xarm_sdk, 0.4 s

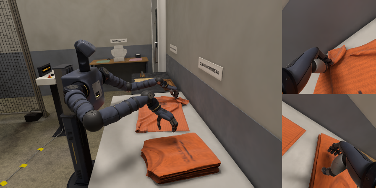R 611 -221 947, 0 0 -100, 100 1 0, 60, tips 15 9 124, 21 84 125, 4 84 125, -12 85 122, -28 87 109. L 674 431 869, 21 4 -98, -96 -19 -22, 0, tips 10 -52 120, 23 -51 126, 4 -56 129, -13 -47 122, -28 -49 109. Base. Camera 634 -1105 1499, -17 92 -36, 99 16 -5
right.set_servo_cartesian([611.4, -221.0, 947.4, -180.0, 0.1, 90.3])
right.set_gripper_position(535)
right.move_thumb(15.0, 8.9, 124.0)
right.move_index(21.2, 84.4, 125.3)
right.move_middle(4.2, 84.3, 125.3)
right.move_ring(-12.3, 84.9, 121.6)
right.move_little(-27.8, 86.8, 109.0)
left.set_servo_cartesian([673.6, 431.4, 868.6, -167.5, 0.0, -78.5])
left.set_gripper_position(0)
left.move_thumb(9.9, -52.3, 120.2)
left.move_index(22.9, -51.1, 126.0)
left.move_middle(3.5, -56.1, 129.0)
left.move_ring(-12.6, -47.1, 121.7)
left.move_little(-28.0, -49.1, 109.1)
base.move(0.0, 0.0, 0.0)

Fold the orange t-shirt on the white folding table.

right.set_servo_cartesian([610.3, -221.6, 948.0, -180.1, 0.1, 90.3])
right.move_thumb(15.1, 9.0, 124.0)
right.move_index(21.3, 84.0, 124.8)
right.move_middle(4.1, 84.5, 125.3)
right.move_ring(-12.3, 85.0, 121.5)
right.move_little(-27.3, 86.7, 109.7)
left.set_servo_cartesian([662.5, 428.5, 868.3, -167.7, 0.0, -78.6])
left.move_thumb(18.4, -71.0, 109.9)
left.move_index(18.6, -31.2, 116.6)
left.move_middle(4.9, -39.7, 120.7)
left.move_ring(-12.6, -47.0, 121.7)
left.move_little(-28.0, -49.0, 109.1)
base.move(0.1, 0.0, 0.0)
